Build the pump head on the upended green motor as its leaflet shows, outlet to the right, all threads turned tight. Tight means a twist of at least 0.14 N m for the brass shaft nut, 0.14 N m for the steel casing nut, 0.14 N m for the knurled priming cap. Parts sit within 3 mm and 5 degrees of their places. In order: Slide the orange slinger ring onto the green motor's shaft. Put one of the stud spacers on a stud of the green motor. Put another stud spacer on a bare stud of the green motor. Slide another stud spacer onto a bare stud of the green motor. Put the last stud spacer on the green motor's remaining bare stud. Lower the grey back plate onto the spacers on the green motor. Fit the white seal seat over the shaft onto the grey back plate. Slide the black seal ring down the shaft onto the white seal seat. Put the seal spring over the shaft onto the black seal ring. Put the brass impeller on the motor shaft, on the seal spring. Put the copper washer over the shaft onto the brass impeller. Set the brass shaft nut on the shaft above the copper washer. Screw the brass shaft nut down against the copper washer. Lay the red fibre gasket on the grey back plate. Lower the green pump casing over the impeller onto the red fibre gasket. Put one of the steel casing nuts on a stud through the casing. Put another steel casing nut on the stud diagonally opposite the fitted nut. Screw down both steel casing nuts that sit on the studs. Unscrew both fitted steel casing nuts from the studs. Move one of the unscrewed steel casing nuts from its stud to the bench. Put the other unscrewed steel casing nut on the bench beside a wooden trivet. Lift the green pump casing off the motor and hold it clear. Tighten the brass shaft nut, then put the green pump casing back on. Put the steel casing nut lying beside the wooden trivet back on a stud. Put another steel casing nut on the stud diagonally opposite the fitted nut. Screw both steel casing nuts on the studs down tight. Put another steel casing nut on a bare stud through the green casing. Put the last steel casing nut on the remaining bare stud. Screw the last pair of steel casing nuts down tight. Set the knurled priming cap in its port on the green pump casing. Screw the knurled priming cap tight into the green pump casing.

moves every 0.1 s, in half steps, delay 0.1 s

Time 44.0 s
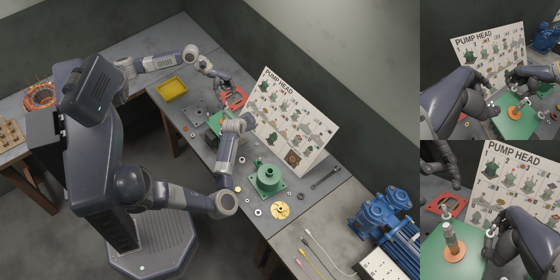C558 R522829478480593532582498557007t519531607i518561608m506545563r490543556l478542551e498787368 L507808499516577439403500474034t515486626i514417627m507456574r490460566l478461559e397790526

hold
Lt500506498
hold
hold
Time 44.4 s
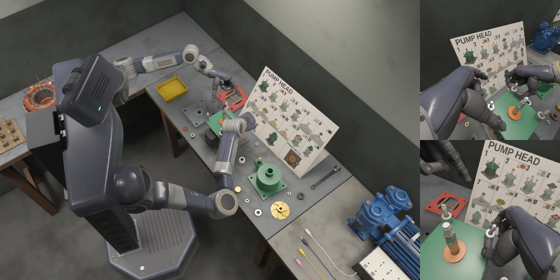C558 R522829478480593532582498557007t519531607i518561608m506545563r490543556l478542551e498787368 L507808499516577439403500474071t515511623i515395624m507456574r490460566l478461559e397790526

hold
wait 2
Rt499505498i501494497
Rt500501500i500499500
Rt500499500i500501500
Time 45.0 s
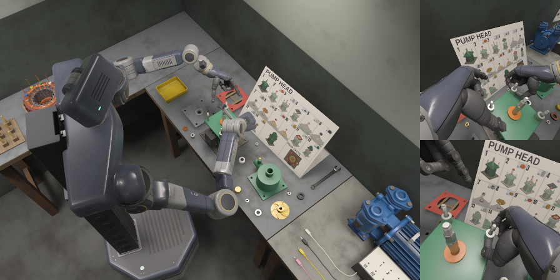C558 R522829478480593532582498557007t518531607i518561608m506545563r490543556l478542551e498787368 L507808499516577439403500474071t515512623i515394624m507456574r490460566l478461559e397790526

Rt501497500i500503500
Rt500496500i500503499
Rt499494500i499507499m500500502r500499501l500499501
Rm500499505r500498504
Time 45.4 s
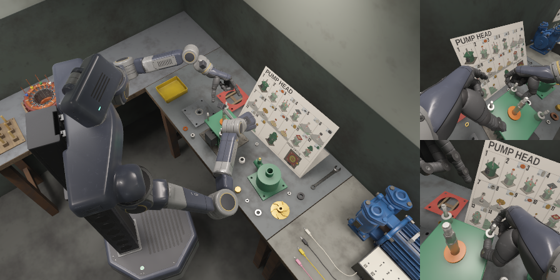C558 R522829478480593532582498557011t519528607i518564608m506545563r490543556l478542551e498787368 L507808499516577439403500474071t515512623i515394624m507456574r490460566l478461559e397790526

Rm500500506l501498505
Rt499499499m500500506r500499507l501499504
Rm500500505
Rm500499504r500500504l500500502
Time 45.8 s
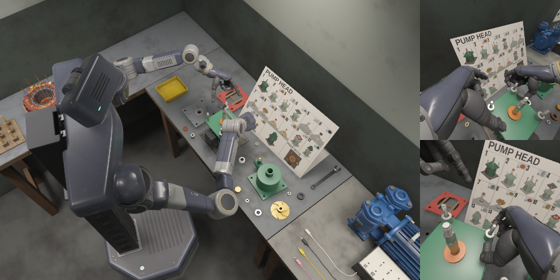C558 R522829478480593532582498557019t517524607i517570608m506544570r490541561l478540555e498787368 L507808499516577439403500474071t515512623i515394624m507456574r490460566l478461559e397790526

Rr500500502
R499488491l500500502
R506462474m500500501r500500501
R514438454l500500502
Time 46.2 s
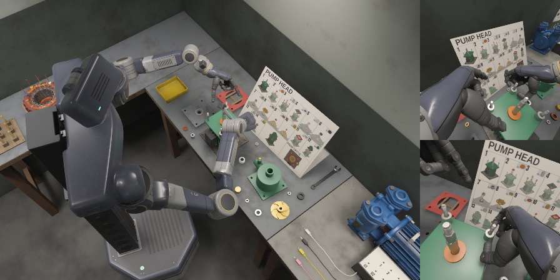C558 R522828477480593532582498557018t517523606i517570608m506543573r490540565l478540557e498787367 L507808499516577439403499474071t515512623i515394624m507456574r490460566l478461559e397790526

R518428434e513474447
R520424424l501500501e511470440
R521424422e508470438
R523424423
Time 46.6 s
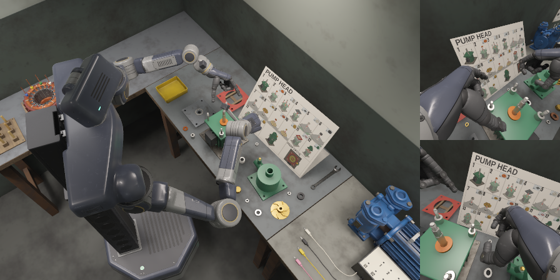C558 R526813465480593532582498557019t517523606i517570608m506543574r490540566l478540559e501782356 L507808499516577439403500474071t515512623i515394624m507456574r490460566l478461559e397790526

R523422423
R523422423
R523424423l500499500e499466450
R521428427e497466454
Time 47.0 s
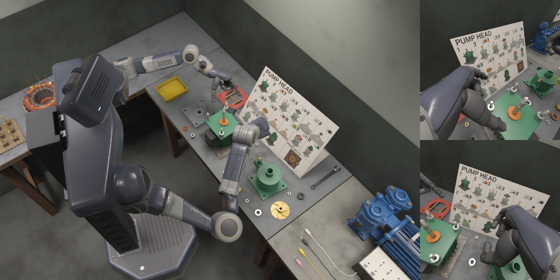C558 R531797448480593532582498557019t517523606i517570608m506543574r490540566l479540559e501776344 L507808499516577439403500474071t515512623i515394624m507456574r490460566l478461559e397790526

R516440440e497472464
R511458457
R505478478
hold
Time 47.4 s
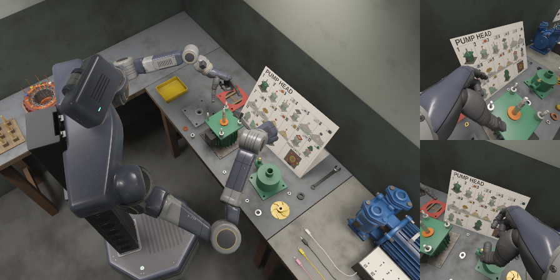C558 R535784435480593532582498557019t517523606i517570608m506543574r490540566l479539559e500770336 L507808499516577439403500474071t515512623i515394624m507456574r490460566l478461559e397790526

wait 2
R498500499
hold
R498502499
hold
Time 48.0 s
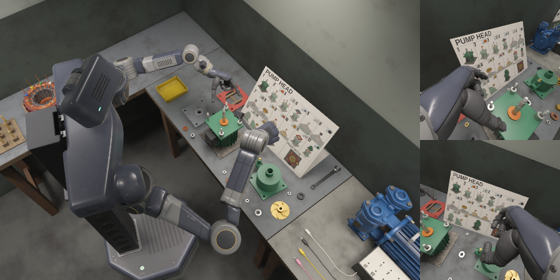C558 R535783435480593532582498557019t517523606i517570608m506543574r490540566l479539559e500770335 L507808499516578439403500474071t515512623i515394624m507456574r490460566l478461559e397790526

R498500499
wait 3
B500499503
B500497510
B500494518
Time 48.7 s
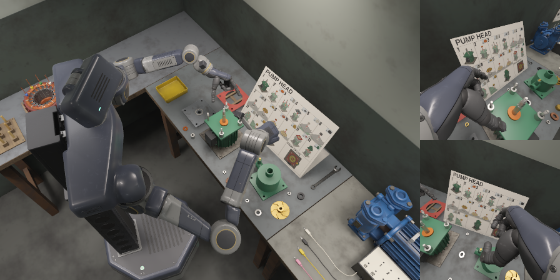C558 R535784435480593532582498557019t517523606i517570608m506543574r490540566l479539559e500770336 L507808499516577439404500474071t515512623i515394624m507456574r490460566l478461559e397790526

B500491526
B500488534
B501486542
B501484549
